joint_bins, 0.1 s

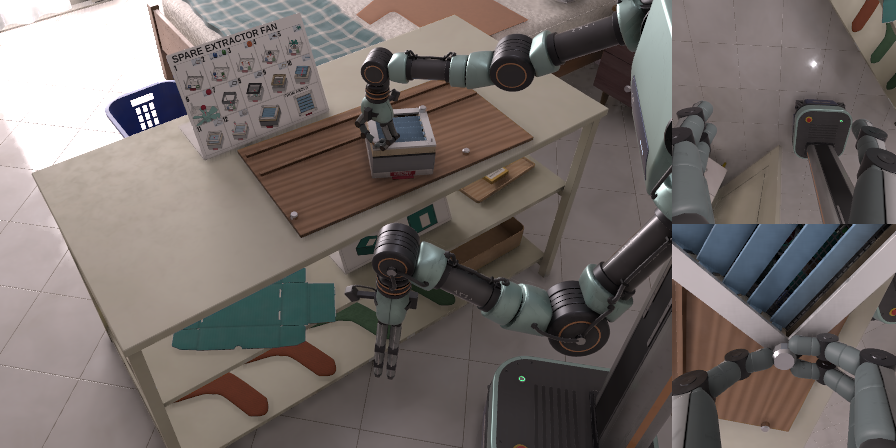R joints 50 9 33 6 -83 -159, 641 -328 117, 0 0 -100, -88 48 0, 12, tips 0 -16 130, 12 12 131, -12 13 130. L joints 21 14 94 15 -115 91, 512 318 193, 0 0 -100, 0 -100 0, 126, tips 0 75 145, 12 -74 147, -12 -74 147. Torso joints 853. Base. Camera 450 1028 1214, 15 -68 -71, -98 -20 -2

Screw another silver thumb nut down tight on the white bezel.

131 128 122 128 130 168 0 128 130 128 128 128 128 128 128 128 128 128 128 128 128 128 255 128 128 128 128 128 128 128 128 128 128 128 128 128
